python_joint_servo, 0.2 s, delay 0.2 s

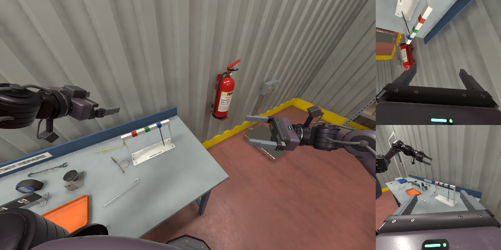R joints 36 56 -23 102 -57 47 -129, 485 -115 1198, 1 100 -7, 100 -1 -1, 110. L joints 84 122 -50 142 -56 -2 -76, 421 404 1266, 86 8 -50, 9 95 31, 110. Torso joints 786. Base. Camera 134 21 1503, 71 18 -68, 24 -97 0
right.servo_j([0.626, 0.975, -0.405, 1.788, -0.993, 0.815, -2.258])
right.gripper.move(0.110)
left.servo_j([1.466, 2.130, -0.879, 2.487, -0.981, -0.039, -1.321])
left.gripper.move(0.110)
torso.move(0.786)
base.move(0.000, 0.000, 0.000)

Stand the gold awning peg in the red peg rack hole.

right.servo_j([0.627, 0.975, -0.406, 1.787, -0.993, 0.815, -2.258])
left.servo_j([1.427, 2.108, -0.927, 2.422, -0.991, -0.025, -1.210])
left.gripper.move(0.070)
